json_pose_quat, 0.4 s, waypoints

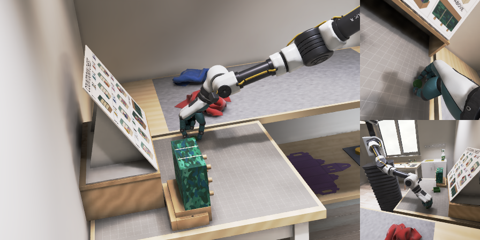R 358 -755 17, 0 0 -100, 71 -71 0, 13, tips 15 27 125, 15 66 126, 6 43 70, -10 40 62, -21 39 57. Base. Camera 1393 461 772, -58 -71 -40, -74 66 -11
{"arm": {"position": [0.358, -0.755, 0.017], "rotation": [0.000, 0.924, 0.382, 0.000], "gripper": 0.013, "thumb": [0.015, 0.027, 0.125], "index": [0.015, 0.066, 0.126], "middle": [0.006, 0.043, 0.070], "ring": [-0.010, 0.040, 0.062], "little": [-0.021, 0.039, 0.057]}, "base": [0.000, 0.000, 0.000]}

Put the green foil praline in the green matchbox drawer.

{"arm": {"position": [0.357, -0.755, 0.028], "rotation": [0.000, 0.926, 0.379, 0.000], "gripper": 0.000, "thumb": [0.015, 0.032, 0.124], "index": [0.016, 0.060, 0.125], "middle": [0.006, 0.043, 0.069], "ring": [-0.010, 0.040, 0.061], "little": [-0.021, 0.040, 0.055]}}
